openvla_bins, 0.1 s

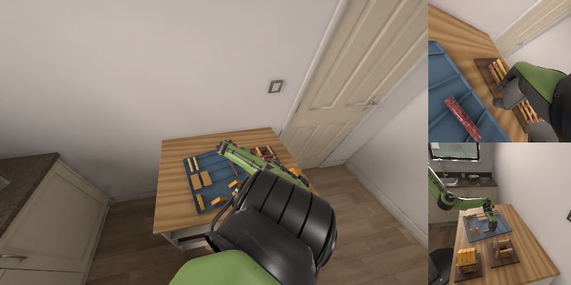R 188 112 878, 32 75 58, 78 -56 29, 10, tips 15 29 124, 15 65 125, 7 43 74, -11 41 66. Base. Head -52 46. Camera 792, 0 -69 -72

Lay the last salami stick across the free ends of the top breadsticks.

120 132 129 122 135 139 28 128 128 128 128 128 128 128 128 128 128 128 128 128 128 128 128 128
